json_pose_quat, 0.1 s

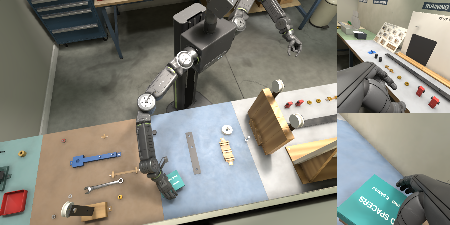R 472 -649 42, 5 21 -98, 98 -18 1, 81, tips 13 -19 99, 18 97 100, 3 98 100, -11 98 97, -24 95 80. L 401 404 193, 47 -67 -58, -82 -57 0, 15, tips 13 -20 104, 13 -59 105, 5 -36 62, -8 -34 55, -18 -33 50. Base. Camera 610 -709 1098, -39 27 -88, 64 77 -5
{"right": {"position": [0.472, -0.649, 0.042], "rotation": [0.065, -0.762, -0.639, -0.084], "gripper": 0.081, "thumb": [0.013, -0.019, 0.099], "index": [0.018, 0.097, 0.100], "middle": [0.003, 0.098, 0.100], "ring": [-0.011, 0.098, 0.097], "little": [-0.024, 0.095, 0.080]}, "left": {"position": [0.401, 0.404, 0.193], "rotation": [0.212, 0.788, -0.410, 0.408], "gripper": 0.015, "thumb": [0.013, -0.020, 0.104], "index": [0.013, -0.059, 0.105], "middle": [0.005, -0.036, 0.062], "ring": [-0.008, -0.034, 0.055], "little": [-0.018, -0.033, 0.050]}, "base": [0.000, 0.000, 0.000]}

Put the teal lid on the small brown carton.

{"right": {"position": [0.472, -0.649, 0.047], "middle": [0.004, 0.098, 0.100], "little": [-0.024, 0.095, 0.081]}, "left": {"index": [0.013, -0.058, 0.105], "middle": [0.005, -0.037, 0.062], "little": [-0.017, -0.033, 0.049]}}
